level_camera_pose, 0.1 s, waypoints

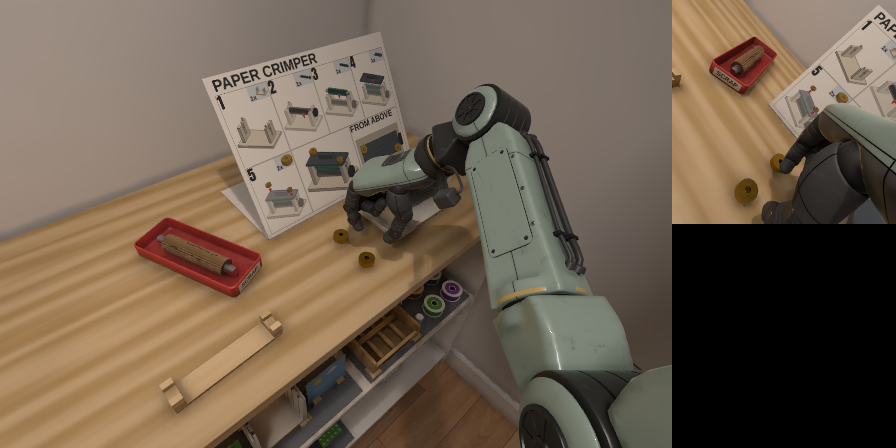R 76 443 451, 0 100 1, -87 0 48, 22, tips 20 28 148, 20 85 150, 8 53 88, -13 48 79. Base. Camera 513, 2 69 72, 100 -2 0
R519611363500600501413500548022t500500500i500500500m500500500r500500500 B500500500

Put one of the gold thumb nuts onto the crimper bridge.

R517616359500600500410500544022m500500501
